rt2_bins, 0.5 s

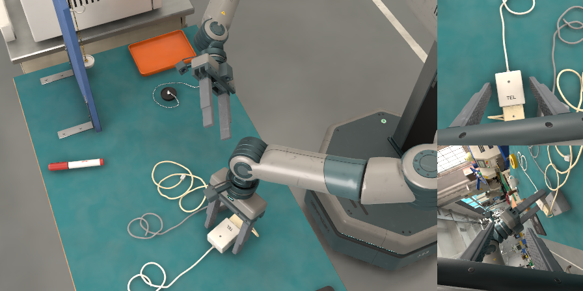R 726 64 175, 32 94 -13, -53 7 -84, 66. L 786 248 21, 24 10 -96, 37 -93 0, 80. Camera 1038 789 1254, -23 -52 -82, -92 39 1

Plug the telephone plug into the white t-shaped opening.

0 128 128 128 128 128 128 124 122 127 155 128 128 128 96
